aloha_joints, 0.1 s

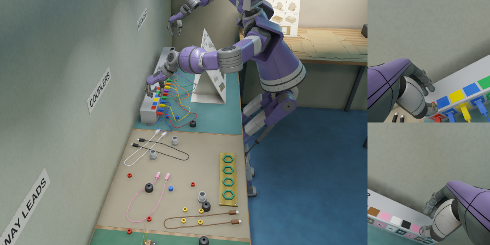R joints 146 62 -117 122 65 -69 74, 512 -240 231, 1 -1 -100, 99 -16 1, 23, tips 15 27 125, 24 66 125, 6 66 125, -10 40 66. L joints 136 69 -124 110 57 -50 63, 540 321 140, 1 -1 -100, -99 -12 -1, 23, tips 15 -28 125, 24 -65 125, 6 -66 126, -10 -40 66. Torso joints 423. Base. Camera 258 1618 966, 9 -79 -60, -99 -11 -1
[2.379, 1.201, -2.161, 1.921, 0.991, -0.876, 1.104, 0.23, 0.015, -0.028, 0.125, 0.024, -0.065, 0.125, 0.006, -0.066, 0.126, -0.010, -0.040, 0.066, 2.545, 1.085, -2.037, 2.123, 1.129, -1.212, 1.286, 0.24, 0.015, 0.027, 0.125, 0.024, 0.066, 0.125, 0.006, 0.066, 0.125, -0.010, 0.040, 0.066, 0.423, 0.000, 0.000, 0.000]

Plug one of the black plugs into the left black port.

[2.377, 1.250, -2.137, 1.869, 1.090, -0.799, 0.877, 0.23, 0.015, -0.028, 0.125, 0.024, -0.065, 0.125, 0.006, -0.065, 0.126, -0.010, -0.040, 0.066, 2.549, 1.086, -2.035, 2.123, 1.133, -1.215, 1.284, 0.24, 0.015, 0.027, 0.125, 0.024, 0.065, 0.125, 0.006, 0.066, 0.125, -0.010, 0.040, 0.066, 0.421, 0.000, 0.000, 0.000]
